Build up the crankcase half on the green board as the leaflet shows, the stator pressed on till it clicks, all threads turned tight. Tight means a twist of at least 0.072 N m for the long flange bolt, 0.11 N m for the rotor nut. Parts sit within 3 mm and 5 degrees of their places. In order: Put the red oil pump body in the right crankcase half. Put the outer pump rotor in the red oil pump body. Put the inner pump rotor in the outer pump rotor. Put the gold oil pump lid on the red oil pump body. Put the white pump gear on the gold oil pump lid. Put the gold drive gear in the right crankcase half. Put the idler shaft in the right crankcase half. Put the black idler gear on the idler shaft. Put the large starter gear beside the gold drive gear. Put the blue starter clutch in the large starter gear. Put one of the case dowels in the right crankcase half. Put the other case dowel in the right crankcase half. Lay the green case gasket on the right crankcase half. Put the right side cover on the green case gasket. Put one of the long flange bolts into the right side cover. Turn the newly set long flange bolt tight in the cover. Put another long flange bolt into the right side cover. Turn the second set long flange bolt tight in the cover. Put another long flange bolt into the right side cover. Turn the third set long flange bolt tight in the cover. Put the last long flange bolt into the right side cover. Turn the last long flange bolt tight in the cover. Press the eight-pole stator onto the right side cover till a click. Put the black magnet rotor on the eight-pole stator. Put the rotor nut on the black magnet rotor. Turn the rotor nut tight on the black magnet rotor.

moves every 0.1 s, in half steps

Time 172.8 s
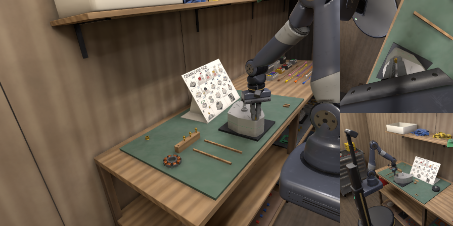C524 R581621473500600500400500501009e606500422

R500502500500596500500
R500502500500608500500
R500502500500612500500
R500502500500612500500
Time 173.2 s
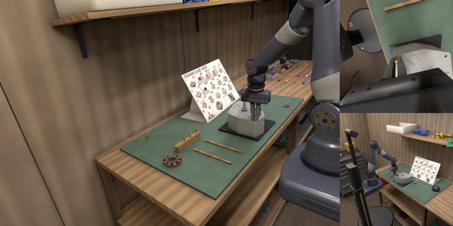C524 R581621473500600500429500570009e606500423

R500502500500612500500
R500502500500612500500
R500502500500610500500
R500502500500610500500
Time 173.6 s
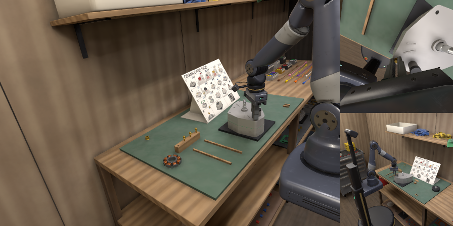C524 R581621473500600500494500600009e606501423

R500502500500610500500
R500502500500612500500
R500502500500610500500
R500502500500610500500
